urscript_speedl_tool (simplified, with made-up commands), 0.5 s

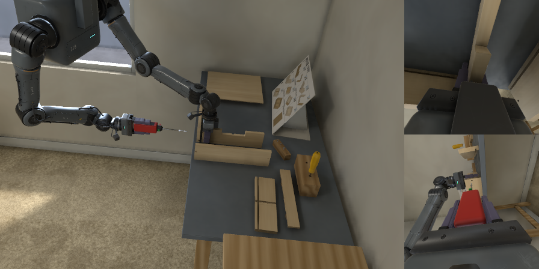R -166 1139 1514, 100 1 -6, -1 100 -3, 46. L 117 1170 1494, 0 100 0, -6 0 -100, 19. Base. Camera 1192, 5 61 79, 100 -8 0

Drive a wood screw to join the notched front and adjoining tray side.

right: speedl(in_tool([0.004, 0.001, 0.056, 0.01, -0.02, -0.01]), a=5)
right: rq_move(157)
left: speedl(in_tool([-0.022, 0.002, 0.000, 0.00, 0.00, -0.02]), a=5)
left: rq_move(254)
set_base([0.000, 0.000, 0.000])
